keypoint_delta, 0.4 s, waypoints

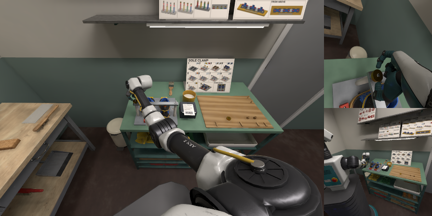R -183 555 615, 1 100 1, -76 -1 65, 19, tips 11 24 107, 26 71 109, 6 45 70, -10 42 62, -22 41 56. Base. Head -30 45. Camera 710, 0 71 71, 100 0 0

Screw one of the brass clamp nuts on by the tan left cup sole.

R500500500486500513515500488t499512498i501487497m500500499r500500500l500500500 B500500500 E501500
